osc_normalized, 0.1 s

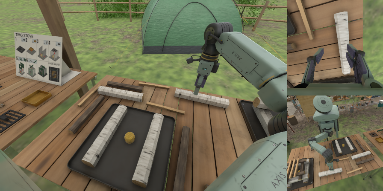R 783 46 107, -1 0 -100, 100 -2 -1, 68. Base. Camera 230 42 459, 67 38 -64, 49 -87 0

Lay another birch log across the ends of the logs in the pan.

[0.076, -0.052, -0.045, 0.000, -0.006, 0.075, -0.13, 0.000, 0.000, 0.000]
